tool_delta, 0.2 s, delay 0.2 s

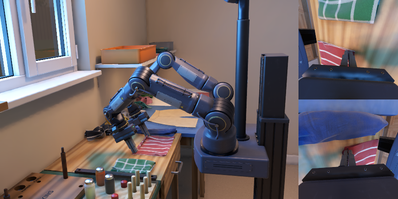R -34 571 1578, 45 88 -12, 86 -47 -22, 3. L -95 572 1360, 45 89 -12, -86 46 22, 3. Base. Camera 1353, -1 23 97, 100 4 0

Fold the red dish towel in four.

R500500498499500500512 L500499499501500500512 B500500500
